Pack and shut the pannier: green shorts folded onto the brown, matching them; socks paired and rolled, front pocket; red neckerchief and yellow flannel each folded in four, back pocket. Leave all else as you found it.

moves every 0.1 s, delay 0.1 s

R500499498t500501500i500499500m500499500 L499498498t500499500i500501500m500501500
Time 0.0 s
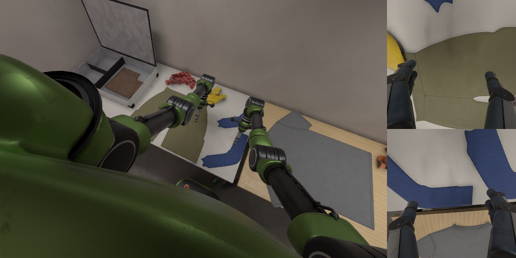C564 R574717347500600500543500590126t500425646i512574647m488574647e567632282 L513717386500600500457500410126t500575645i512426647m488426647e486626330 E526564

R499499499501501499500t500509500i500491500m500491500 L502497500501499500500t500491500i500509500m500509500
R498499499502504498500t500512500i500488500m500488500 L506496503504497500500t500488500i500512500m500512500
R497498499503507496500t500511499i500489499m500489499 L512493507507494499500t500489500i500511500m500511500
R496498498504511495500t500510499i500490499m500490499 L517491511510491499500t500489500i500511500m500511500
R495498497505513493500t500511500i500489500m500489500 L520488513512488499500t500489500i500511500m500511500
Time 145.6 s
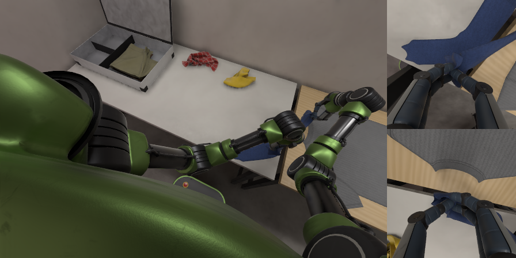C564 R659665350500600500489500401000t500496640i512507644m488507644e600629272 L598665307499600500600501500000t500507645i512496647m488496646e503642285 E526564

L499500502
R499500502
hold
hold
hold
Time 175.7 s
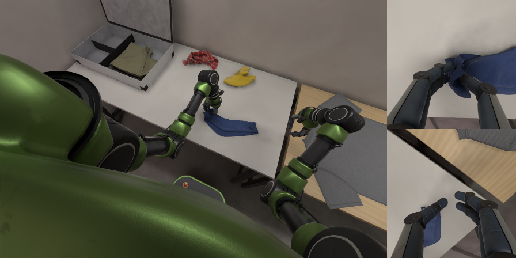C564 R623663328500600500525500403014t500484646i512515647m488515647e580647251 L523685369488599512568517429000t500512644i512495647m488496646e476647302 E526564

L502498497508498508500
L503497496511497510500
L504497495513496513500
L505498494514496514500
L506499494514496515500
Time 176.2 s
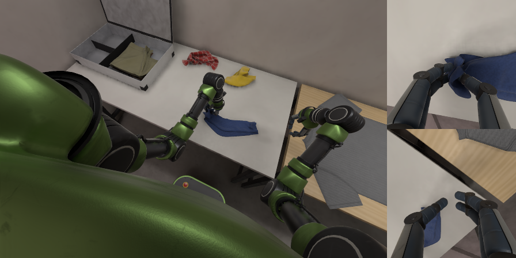C564 R623663328500600500525500403014t500484646i512515647m488515647e580647251 L524684369477595522568532434000t500511644i512495647m488496646e477648299 E526564

L506500493515496515500
L507500493515497515500
L507501492515497516500
L508501492514498516500
L508502492514498516500
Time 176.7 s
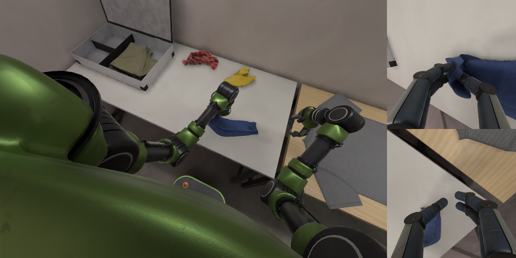C564 R623663328500600500525500403014t500484646i512515647m488515647e580647251 L526684367456581538561558447000t500511644i512495647m488496646e481648294 E526564

L509503492514499516500
L510503491514499515500
L510504491512499513500
L509504491509499510500
L508503493506500507500
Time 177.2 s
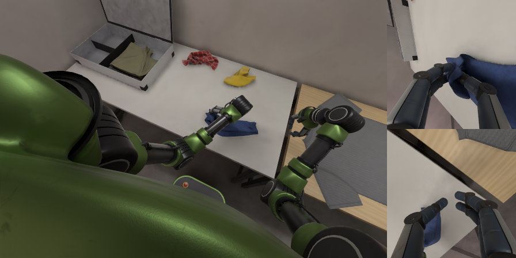C564 R623663328500600500525500403014t500484646i512515647m488515647e580647251 L530685364438559552546581462000t500510644i512495647m488495647e487647291 E526564

L506503494504500504500
hold
L501501498501500501500
hold
L499499499
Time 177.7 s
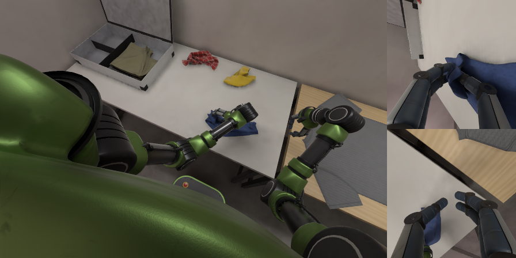C564 R623663328500600500525500403014t500484646i512515647m488515647e580647251 L532686362435553554541585466000t500510644i512494648m488495647e489647290 E526564

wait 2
Lt500478488i500520488m500518489
Lt500490495i500507494m500506495
Lt500505501i500492498m500491499
Lt500510502i500488499m500487500
Lt500512503i500488500m500487501
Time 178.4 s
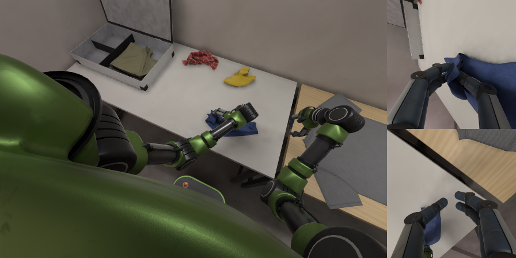C564 R623663328500600500525500403014t500484646i512515647m488515647e580647251 L532686362435553554541585466005t500512644i512489646m488490646e489647290 E526564

Lm500492501
Lt500503500i500497500m500497500
hold
Lt500499500i500501500m500501500
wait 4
L502496497
L506493494
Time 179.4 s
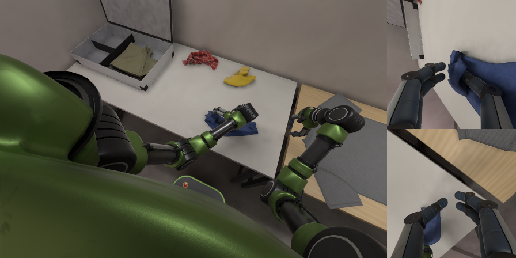C564 R623663328500600500525500403014t500484646i512515647m488515647e580647251 L532686362435553554541585466022t500520646i512481646m488481647e489647290 E526564

L511488490
L513485487
L514482487498500497500
L512481488496499494500
L510481491493499490500
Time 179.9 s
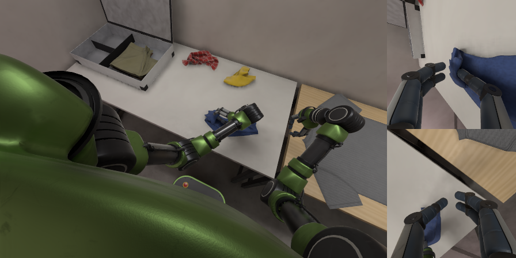C564 R623663328500600500525500403014t500484646i512515647m488515647e580647251 L537681358436555554542584465022t500520646i512481646m488481647e492646290 E526564

L507482492490498486500
L504484495488498484500
L502486496487498482500
L498489500487498482500
L494492503487498482500
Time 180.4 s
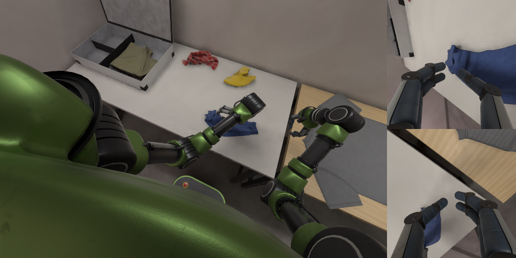C564 R623663328500600500525500403014t500484646i512515647m488515647e580647251 L540675355446572544557570457022t500520646i512481646m488481647e491646292 E526564

L489494507487498483500
L485495510487498483500
L482496512488499484500
L481497513489499486500
L482498511491499489500
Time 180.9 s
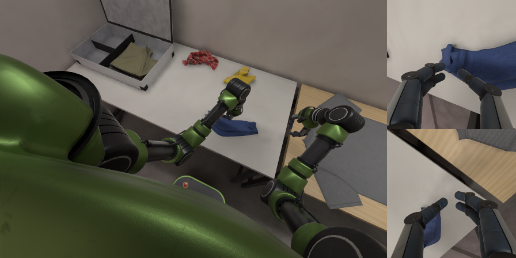C564 R623663328500600500525500403014t500484646i512515647m488515647e580647251 L537673358465589528573545448022t500520646i512481646m488481647e485647296 E526564

L486499509494499492500
L491499505496499495500
hold
hold
hold
